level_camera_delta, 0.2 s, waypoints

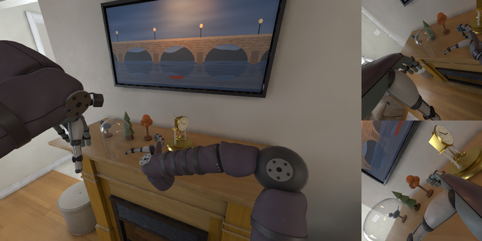R -196 367 619, -84 0 54, 54 0 84, 114, tips 15 -48 120, 21 133 123, 4 134 123, -13 134 119, -31 132 102. L -273 240 346, 0 100 0, 41 0 -91, 114, tips 15 24 137, 21 -109 141, 4 -109 141, -13 -110 136, -28 -111 118. Camera 461, 0 38 93, 100 0 0

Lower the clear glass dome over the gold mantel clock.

R461500514500502499500t500500500i500500500m500500500l500502499 L500500500
